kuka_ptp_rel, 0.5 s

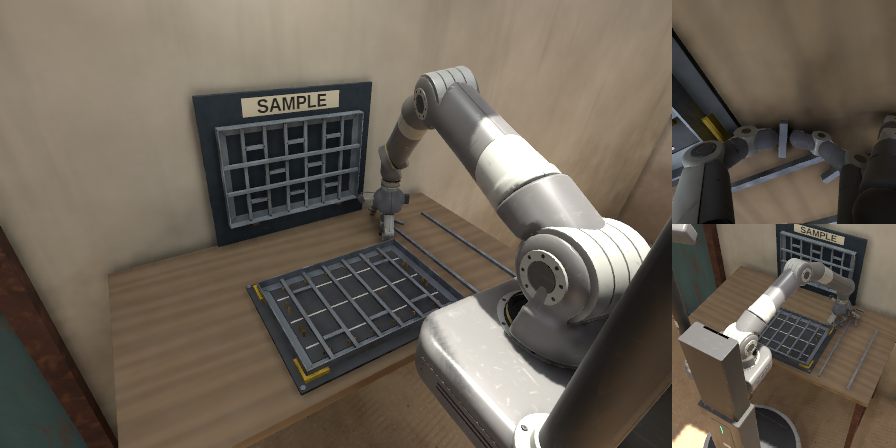R joints 9 65 -12 70 0 55 -12, 706 -189 4, -1 0 -100, 89 -46 -1, 14, tips 0 -20 157, 30 125 157, 0 17 160, -30 122 159. Torso joints 809. Base. Camera -110 457 680, 74 -41 -53, -47 -88 3

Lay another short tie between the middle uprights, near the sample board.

GRIP(0.0)
SET_thumb({thumb_x 0.0, thumb_y 6.1, thumb_z -3.9})
SET_index({index_x 0.0, index_y -3.3, index_z 3.3})
SET_middle({middle_x 0.0, middle_y -11.6, middle_z -6.9})
SET_ring({ring_x 0.0, ring_y -4.5, ring_z 3.3})
